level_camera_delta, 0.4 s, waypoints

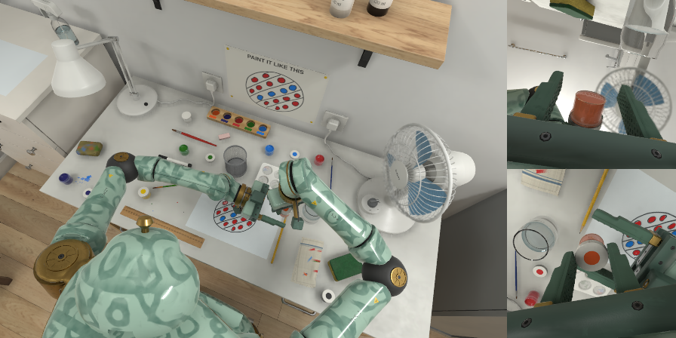R 101 771 271, 0 100 0, -95 0 -30, 37. L 102 817 271, 93 18 -33, 34 0 94, 64. Base. Camera 1700, 1 89 46, 100 -1 0

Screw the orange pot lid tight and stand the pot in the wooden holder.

R500501499500500500490 L500500500 B509506539
